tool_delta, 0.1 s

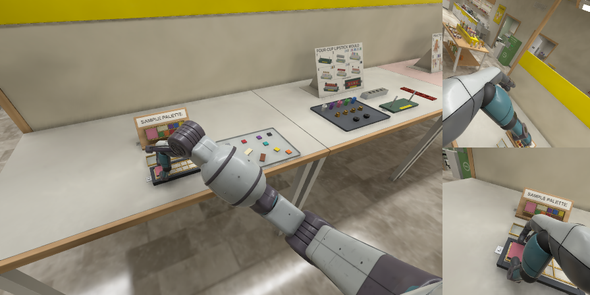R -228 536 500, -30 94 -13, -39 0 92, 24, tips 25 28 133, 25 88 135, 9 56 79. L -281 -16 327, 15 44 89, 99 0 -16, 119, tips 21 14 152, 30 -130 154, 6 -130 154. Head -23 40. Camera 564, 0 65 76, 100 0 0

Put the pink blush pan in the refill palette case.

R499500503500500500485t500506498i501494498m500500500 L500500500t500500500i500500500m500500500
